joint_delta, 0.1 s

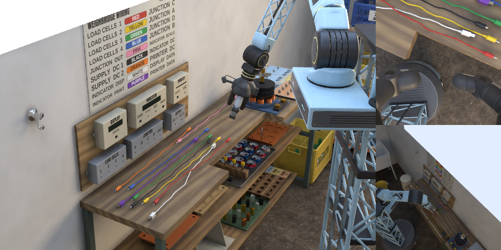R joints 91 56 31 130 65 -8 -38, 360 -386 1005, 31 7 -95, -16 -98 -12, 40, tips 0 -35 159, 30 120 161, 0 28 160, -30 120 161. Torso joints 797. Base. Camera 536 1766 2041, 1 -89 -45, -100 -1 1

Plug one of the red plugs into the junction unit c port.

R555534548498494446569498t500502499i500505495m500500501r500505495 B500500500
